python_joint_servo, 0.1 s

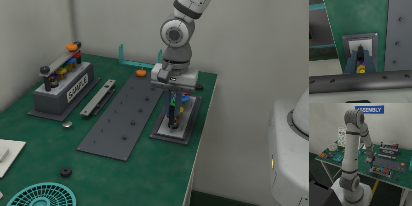R joints 1 22 134 0 23 91, 428 -10 81, 0 0 -100, 100 -3 0, 15. Torso joints 510. Base. Camera 307 709 568, 19 -82 -54, -97 -25 3
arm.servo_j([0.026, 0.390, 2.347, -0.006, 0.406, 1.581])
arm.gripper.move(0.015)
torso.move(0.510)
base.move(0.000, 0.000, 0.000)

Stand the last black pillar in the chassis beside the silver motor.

arm.servo_j([0.025, 0.439, 2.350, -0.006, 0.354, 1.581])
arm.gripper.move(0.000)
